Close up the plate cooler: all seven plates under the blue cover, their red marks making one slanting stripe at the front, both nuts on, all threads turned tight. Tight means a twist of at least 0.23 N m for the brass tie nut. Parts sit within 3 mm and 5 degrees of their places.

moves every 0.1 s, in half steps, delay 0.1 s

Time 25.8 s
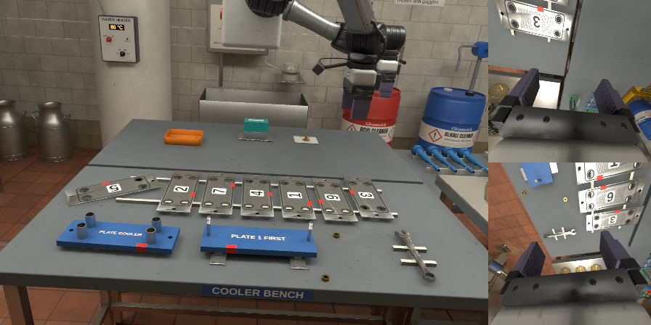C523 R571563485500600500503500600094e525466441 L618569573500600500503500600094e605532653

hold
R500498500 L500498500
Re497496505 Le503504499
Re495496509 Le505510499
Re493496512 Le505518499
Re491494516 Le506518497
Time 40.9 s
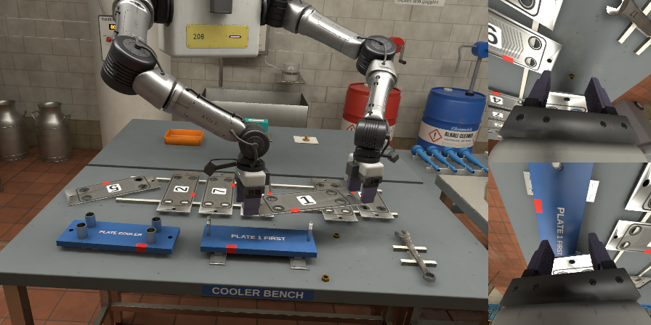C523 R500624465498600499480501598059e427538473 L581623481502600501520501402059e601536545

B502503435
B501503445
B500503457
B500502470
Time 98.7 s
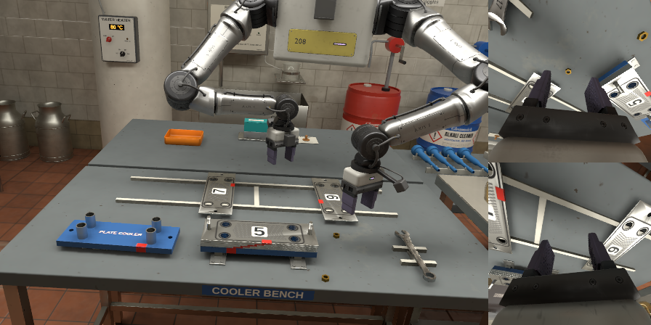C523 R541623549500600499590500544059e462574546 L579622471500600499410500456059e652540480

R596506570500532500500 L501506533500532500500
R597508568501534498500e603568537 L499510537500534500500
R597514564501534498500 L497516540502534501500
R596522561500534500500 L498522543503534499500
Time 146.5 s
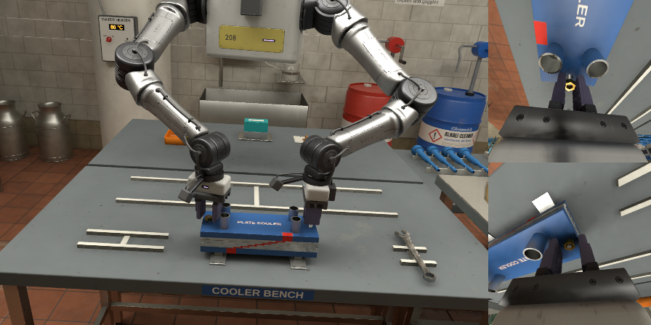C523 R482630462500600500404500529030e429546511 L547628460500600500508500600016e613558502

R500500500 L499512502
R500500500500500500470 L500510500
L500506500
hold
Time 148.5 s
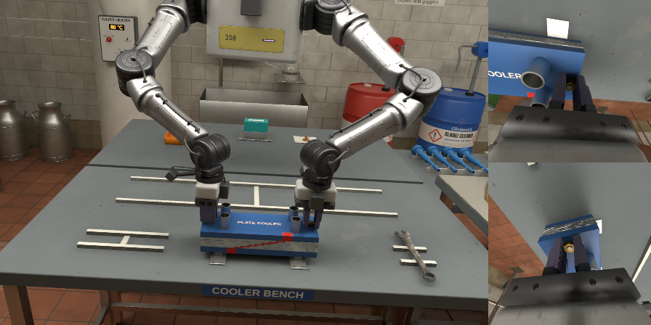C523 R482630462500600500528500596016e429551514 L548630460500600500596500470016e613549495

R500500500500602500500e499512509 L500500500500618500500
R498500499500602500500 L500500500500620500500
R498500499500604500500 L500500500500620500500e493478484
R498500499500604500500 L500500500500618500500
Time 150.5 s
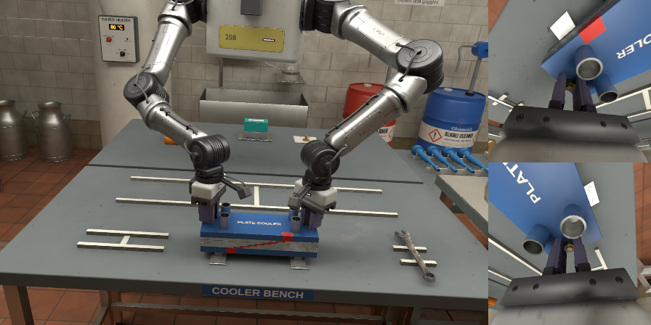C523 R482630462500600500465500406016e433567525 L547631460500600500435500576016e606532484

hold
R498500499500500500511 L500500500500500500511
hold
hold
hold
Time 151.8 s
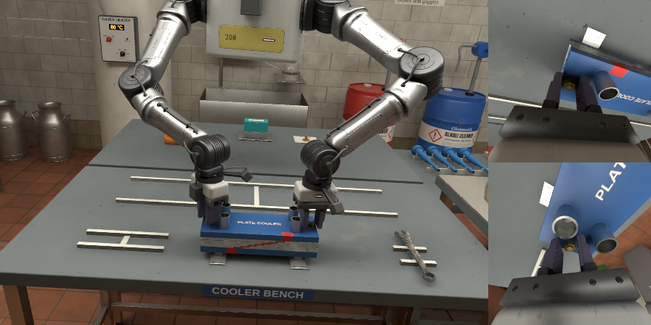C523 R482630462500600500575500434027e430561520 L547631460500600500405500468027e609538487

R500500500500378500500e494474483 L500500500500378500500
R500500500500378500500 L500500500500376500500
R500500500500378500500 L500500500500376500500
R500500500502378501500 L500500500500378500500
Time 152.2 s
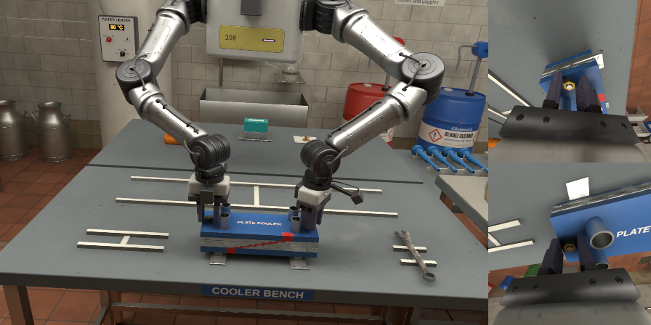C523 R482630462500600499599500514027e429556517 L547630460500600500464500407027e610542490

R500500500502376501500e499478486 L500500500500378500500e506514510
R500498500500376500500 L500500500500378500500
R500498500501378498500 L500498500500378500500
R500500500501378498500e502480489 L501498503500376500500
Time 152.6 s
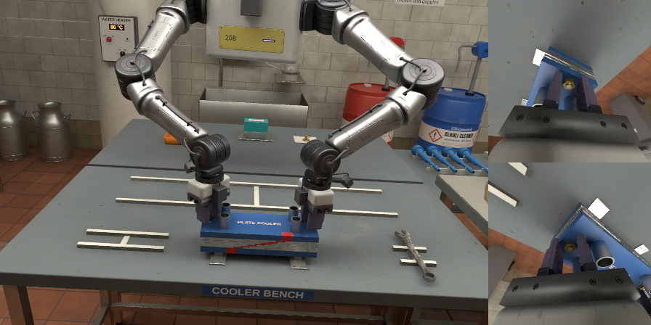C523 R482630462500600500553500585027e428552515 L547630459500600500548500412027e612545492

R502502501500378500500 L502500501500376500500
R501500498500376500500 L499500497500378500500
R500500500500376500500 L498500499500378500500e503516511
R500500500500378500500 L499500502500378500500
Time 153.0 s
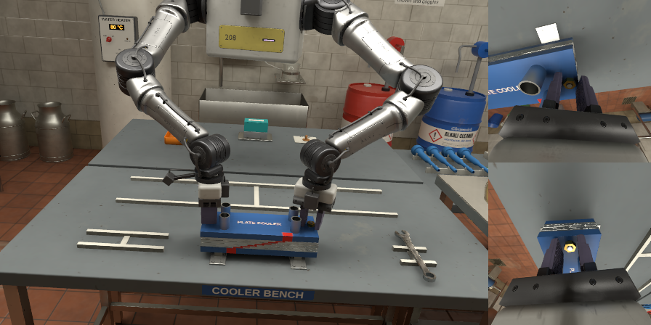C523 R482630462500600500468500595027e429549513 L547630460500600500598500481027e612549495

R500498500500378500500e502482489 L502500501500378500500
R500500500500378500500 L500500500500378500500
R500500500500378500500 L500500500500376500500
R500500500500376500500e502484492 L500500500500376500500e500520516
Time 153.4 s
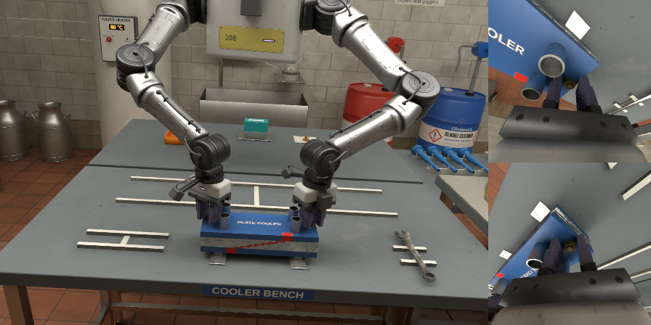C523 R482630462500600500407500537027e429546511 L547630460500600500578500563027e613554498

R500500500500384500473 L500500500500386500473
R501500498500426500500 L498498499500426500500
R500500500500470500500 L499500502500470500500
L500500500
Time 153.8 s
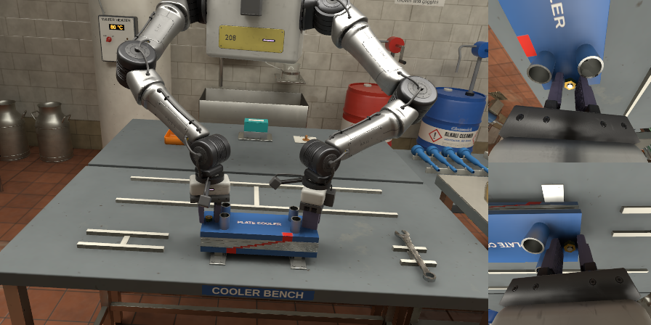C523 R483630462500600500401500483027e430544510 L547630460500600500533500594017e613557500

hold
hold
hold
hold
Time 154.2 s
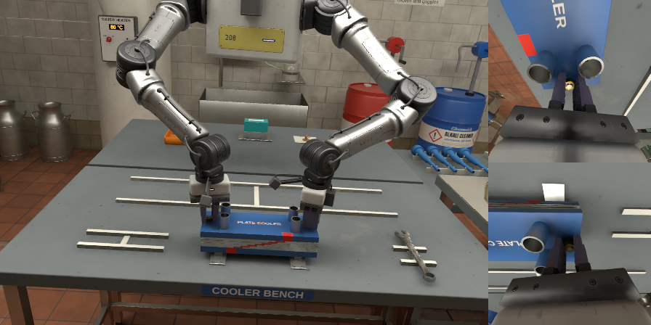C523 R482630462500600500402500483016e430544510 L547630460500600500534500594016e613557500

R500500500500508500500 L501500498500508500500
R500500500500548500500 L501500498500548500500
R500500500500594500500 L501500498500592500500e503480488
R500500500500618500500 L501500498500618500500
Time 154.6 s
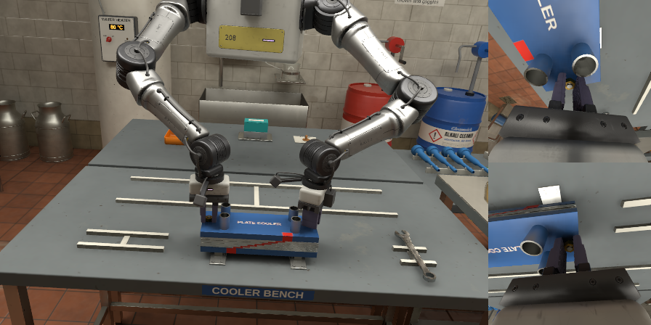C523 R482630462500600500401500515016e430545511 L547630460500600500561500579016e613555499

R500500500500622500500e497508505 L501500498500624500500
R500500500500622500500 L501500498500624500500
R500500500500624500500 L499500497500624500500e497474482
R500500500500624500500 L499500497500624500500
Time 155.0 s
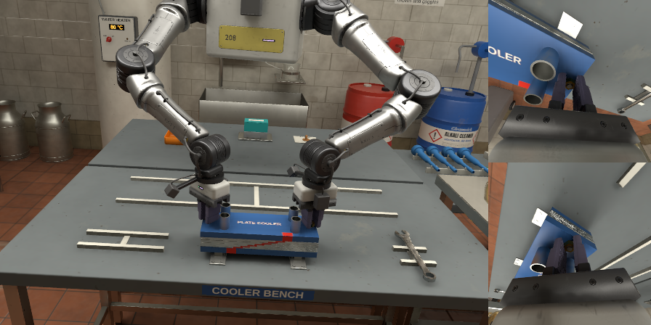C523 R482630462500600500448500585016e429548512 L548630460500600500600500504016e613551496

R500500500500624500500 L499500497500624500500
R500500500500622500500e499514506 L499500497500624500500
R500500500500622500500 L499500497500626500500e494476483
R500500500500622500500 L498500499500624500500
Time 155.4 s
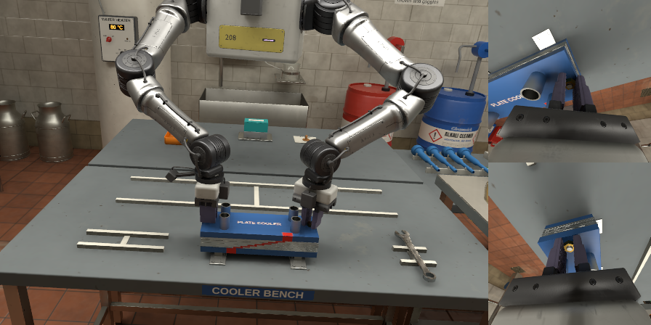C523 R482630462500600500532500595016e429551514 L548630460500600500567500426016e612546493

R500500500500624500500 L498500499500624500500
R500500500500622500500 L498500499500624500500
R500500500500622500500e501516510 L498500499500624500500e491478483
R500500500500624500500 L498500499500624500500
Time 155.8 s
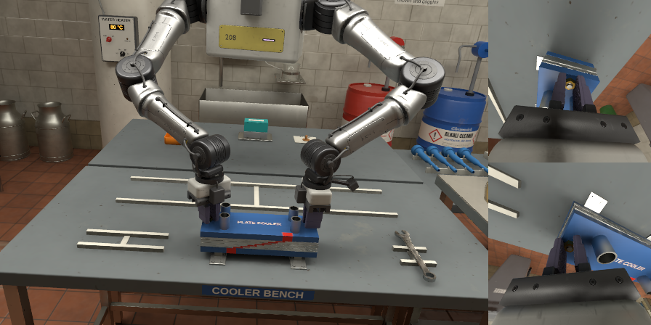C523 R482630462500600500593500536016e429555516 L548630460500600500486500401016e611542490

R500500500500624500500 L498500499500622500500
R500500500500622500500 L498500499500622500500
R500500500500622500500e503518511 L498500499500622500500e490480485
R500500500500622500500 L497500501500624500500
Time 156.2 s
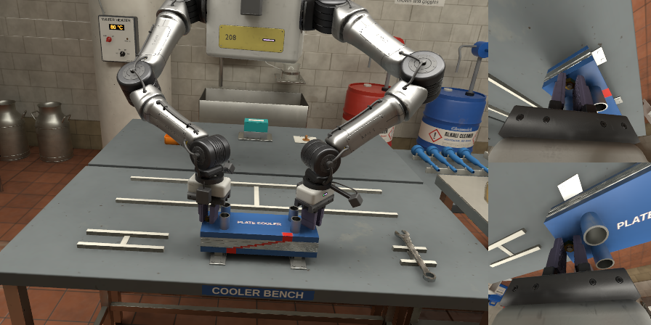C523 R482630462500600500588500452016e430559519 L548630460500600500415500447016e609538488

R500500500500622500500 L497500501500624500500
R500500500500622500500 L499500502500622500500
R500500500500624500500e508520514 L500500500500622500500e487480486
R500500500500624500500 L500500500500622500500
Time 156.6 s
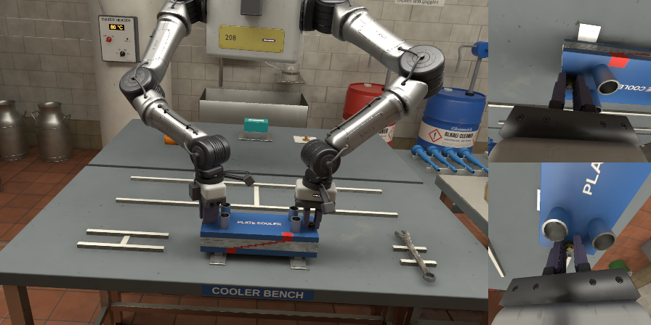C523 R482630462500600500520500402016e431564522 L547630460500600500405500531016e607535485

R500500500500616500500 L500500500500616500500
R500500500500574500500 L500500500500576500500
R500500500500530500500
hold
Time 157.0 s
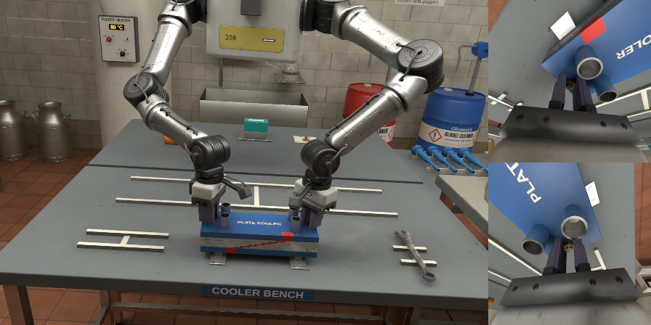C523 R482630462500600500465500406016e433567524 L547630460500600500435500576016e606532484

hold
R500500500500498500511 L500500500500500500511
hold
hold
hold
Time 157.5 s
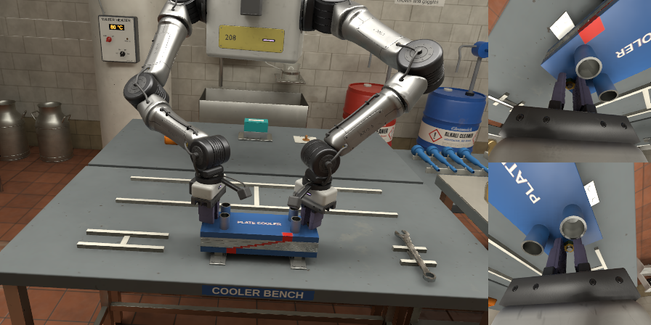C523 R482630462500600500466500406016e433567524 L547630460500600500435500576019e606532484

hold
hold
R500500500500492500500 L500500500500492500500
R500500500500452500500 L500500500500452500500
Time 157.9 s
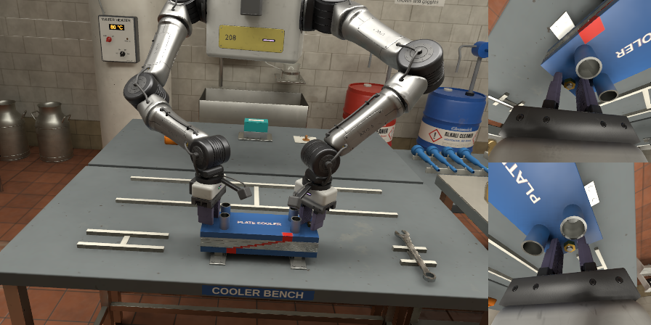C523 R482630462500600500466500406027e433567524 L547630460500600500435500576027e606533484

R500500500500408500500e488476484 L500500500500408500500e506510506
R500500500500384500500 L500500500500382500500
R498498499500378500500 L500500500500378500500
R500500500503376499500 L500500500500376500500
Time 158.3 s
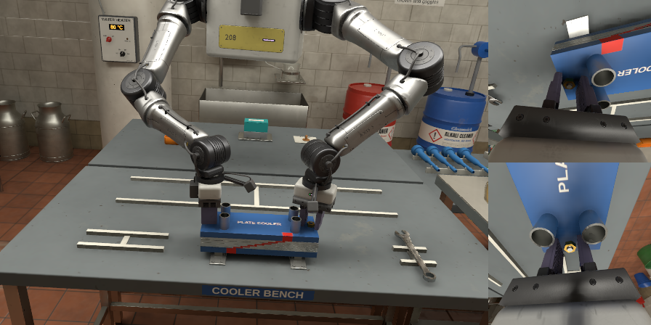C523 R482630462500600499529500404027e431563521 L547630459500600500402500521027e608535486

R502500501500378500500e492474482 L500500500500376500500e508516510
R501500498500378500500 L501500498500378500500
R498498499500378500500 L500500500500378500500
R500500500500378500500 L499500502500378500500
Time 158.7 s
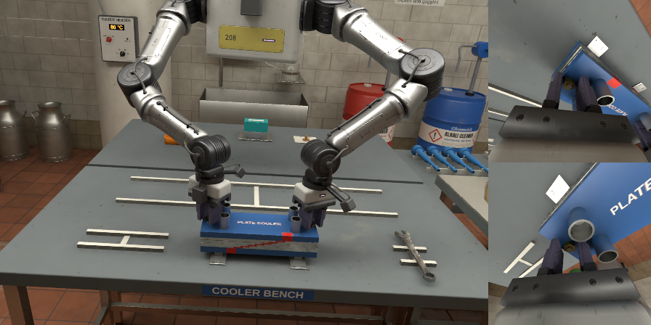C523 R482630461500600500592500461027e429558518 L547630459500600500421500439027e610539488

R502500501500376500500e496478486 L499500502500376500500e506518510
R500498500500376500500 L500500500500376500500
R500498500500378500500 L501500498500378500500
R499500502502378501500e500478488 L500502500500378500500
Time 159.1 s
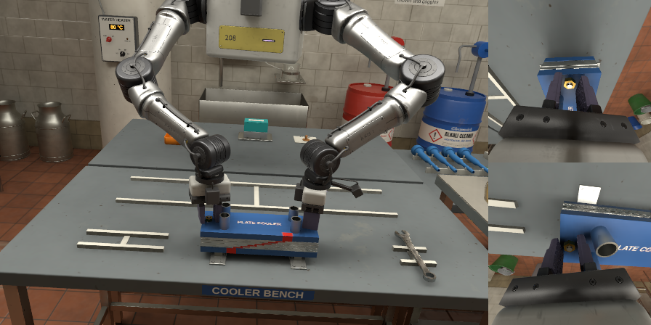C523 R482630462500600499589500545027e429554516 L547630459500600500496500400027e611543491

R500502500502376501500 L500502500500376500500
R499500497500376500500 L498500499500376500500e503516511
R500500500500378500500 L500500500500378500500
R502498501500378500500 L500500500500378500500
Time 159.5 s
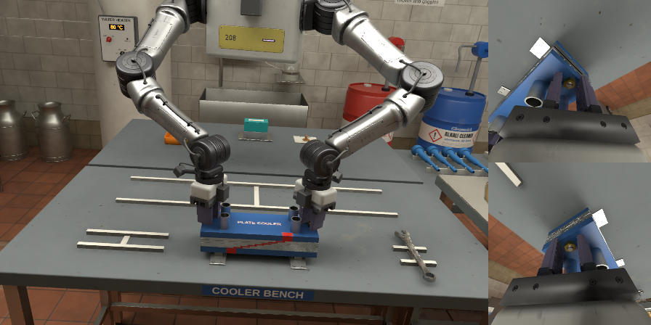C523 R482630462500600500522500598027e429550513 L547630459500600500574500433027e612547493

R500500500500378500500e502482489 L502500501500378500500
R500500500501376498500 L502500501500376500500e504516514
R498500499500376500500 L500500500500378500500
R500500500500378500500 L498500499500378500500
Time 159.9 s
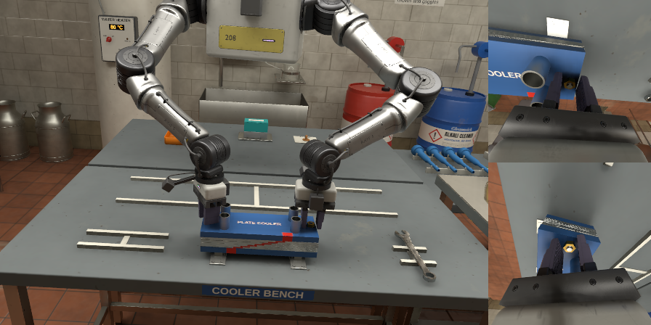C523 R482630462500600500440500580027e429547512 L548630460500600500599500513027e613551496

R500500500500378500500 L499502502500378500500
R500500500500378500500e503484490 L499500502500376500500e503520515
R500500500500384500473 L500500500500384500473
R501498498500424500500 L499498497499426502500
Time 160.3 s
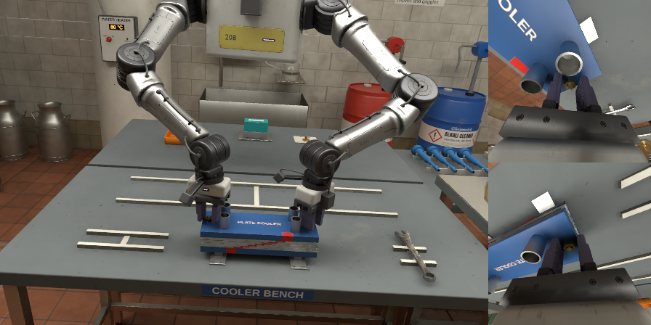C523 R482630462500600500400500506027e430544510 L547630460500600500553500584027e613556500

L500500500500472500500
R500500500 L500500500
L499500497498500499500
R500500500500500500500
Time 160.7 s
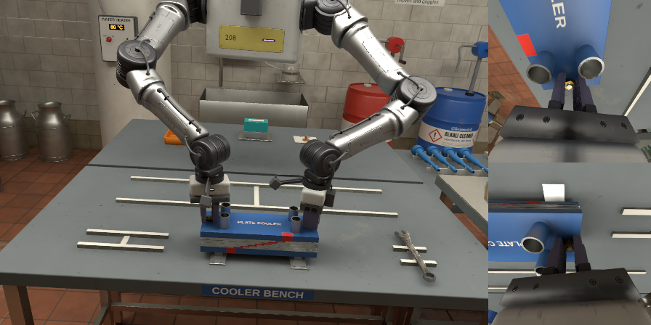C523 R482630462500600500401500483016e430544510 L547630460500600501534499594016e613557500

R500500500500508500500 L499500497500508500500
R500500500500548500500 L499500497500548500500
R500500500500594500500 L499500497500594500500e500480484
R500500500500618500500 L499500497499620502500
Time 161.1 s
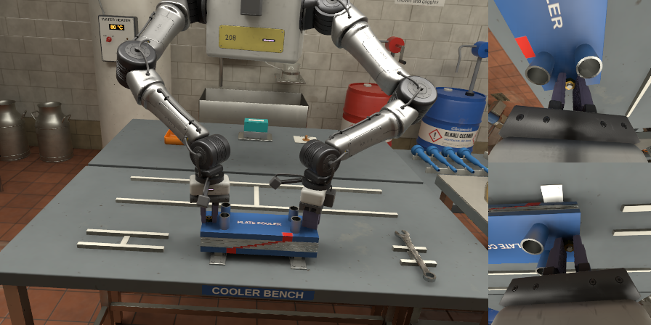C523 R482630462500600500400500505016e430545511 L547630460500600500553499585016e613555499

R500500500500622500500e499510506 L499500497499624502500
R500500500500622500500 L499500497500624500500
R500500500500622500500 L499500497500624500500
R500500500500624500500e499514506 L499500497500626500500e497476482
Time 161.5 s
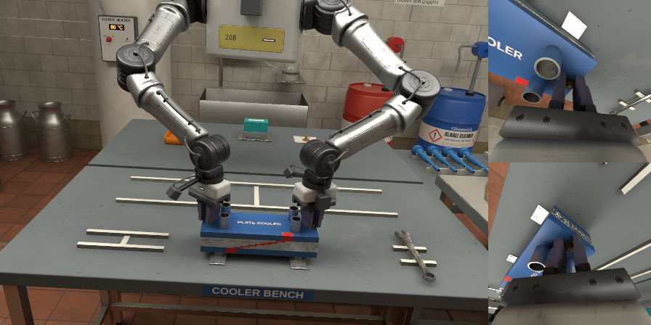C523 R482630462500600500439500579016e429548512 L548630460500600500599500515016e613551496

R500500500500624500500 L499500497500626500500
R500500500500622500500 L499500497500624500500
R500500500500622500500e500516507 L499500497500624500500
R500500500500622500500 L499500497500626500500
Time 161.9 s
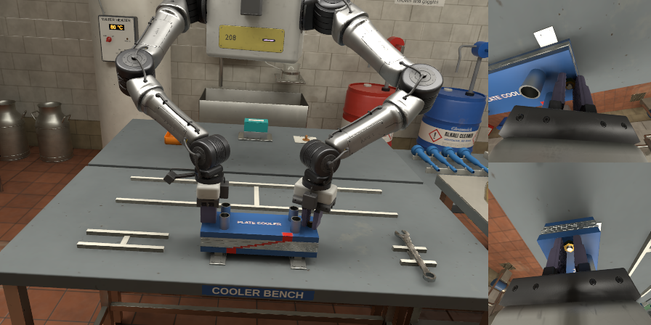C523 R482630462500600500521500598016e429551514 L548630460500600500575500434016e612547493

R500500500500624500500 L499500497500626500500e492476482
R500500500500624500500 L498500499500624500500
R500500500500622500500e502516508 L498500499500624500500
R500500500500622500500 L498500499500626500500
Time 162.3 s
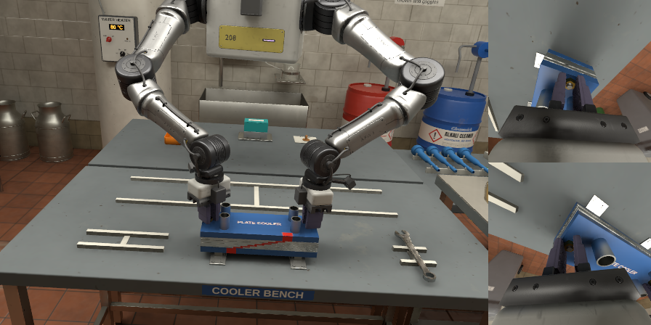C523 R482630462500600500589500546016e429555516 L548630460500600500498500400016e611542490

R500500500500622500500 L498500499500624500500
R500500500500624500500 L498500499500624500500
R500500500500624500500e506518510 L498500499500624500500e488478484
R500500500500622500500 L498500499500622500500
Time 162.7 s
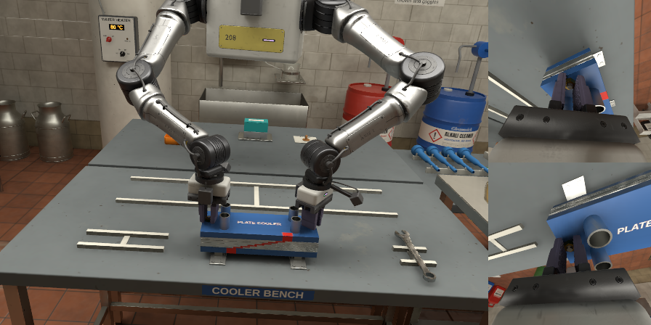C523 R482630462500600500592500462016e429559519 L548630460500600500421500438016e609538488

R500500500500622500500 L498500499500622500500
R500500500500622500500 L498500499500622500500
R500500500500624500500e509522512 L498500499500624500500e487480486
R500500500500622500500 L498500499500622500500
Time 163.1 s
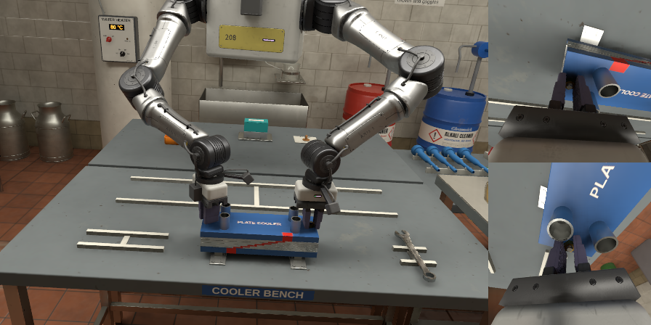C523 R482630462500600500530500405016e431564522 L548631460500600500402500520016e607535485

R500500500500614500500 L498500499500616500500
R500500500500574500500 L498500499500574500500
R500500500500530500500 L500500500500530500500
hold
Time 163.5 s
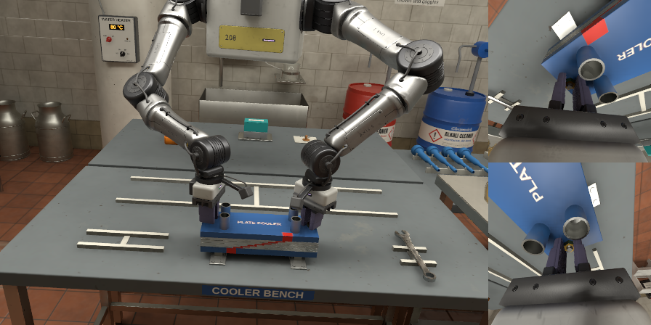C523 R482630462500600500466500406016e433567524 L547631460500600500435500576016e606532484

hold
R500500500500500500511 L498500499500500500511
hold
hold
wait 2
